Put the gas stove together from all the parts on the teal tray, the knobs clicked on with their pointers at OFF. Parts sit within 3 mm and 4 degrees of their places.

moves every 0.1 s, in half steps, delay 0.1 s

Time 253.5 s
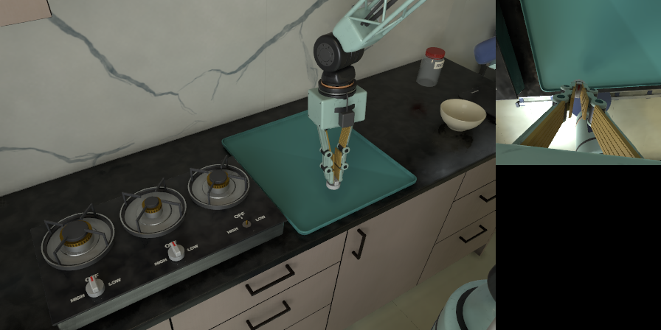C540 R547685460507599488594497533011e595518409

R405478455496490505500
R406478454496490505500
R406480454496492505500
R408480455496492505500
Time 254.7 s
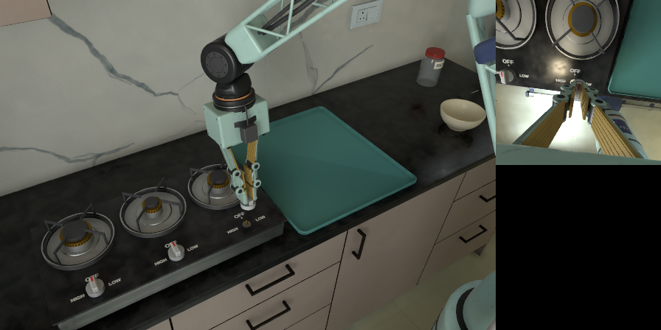C540 R492677433510599488586497550011e569524400

hold
hold
hold
R504514493
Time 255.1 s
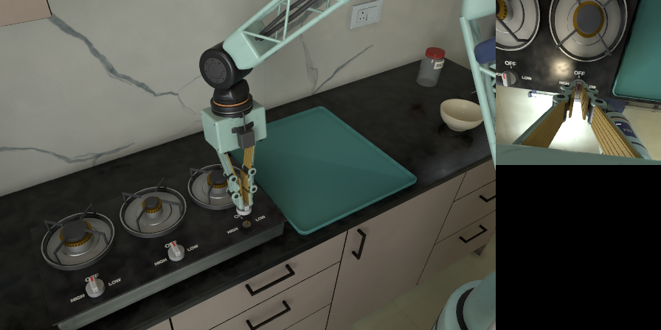C540 R490679433508599487587500550011e568525401

R508526484
R508528484
R507520488
R502518494
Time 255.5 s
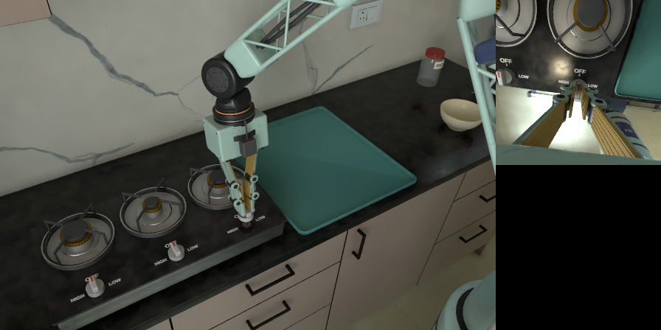C540 R492684430508599487587499550011e567525401

R501518498
R500522500
R500524500
R500526500
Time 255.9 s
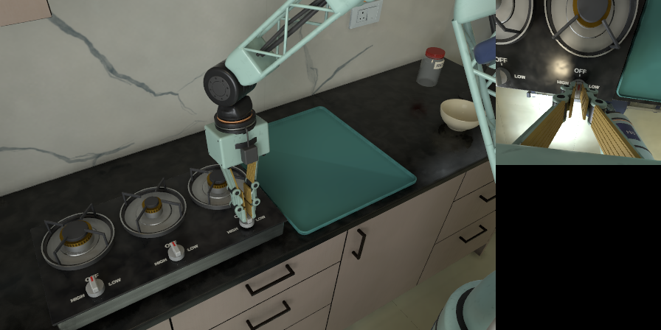C540 R492688429508599487587500550011e565526401

R500530500
R500532500
hold
hold
R500524500
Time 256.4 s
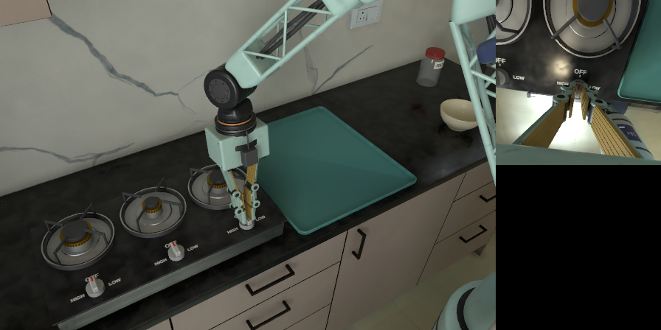C540 R492689429508599487587500550011e564527402

R500514500
R500506500
R500498500
R500496500
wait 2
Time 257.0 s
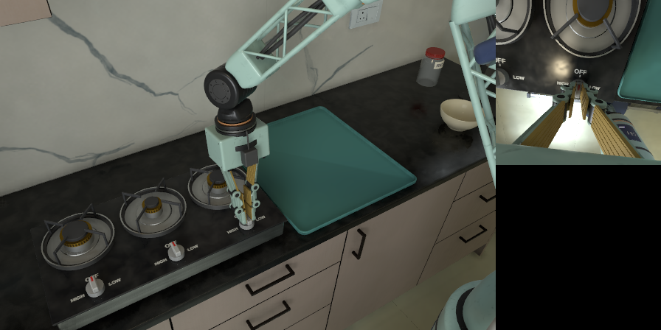C540 R492689429508599487587500550011e565527402

R500500500500500500516
hold
R500502500
hold
hold
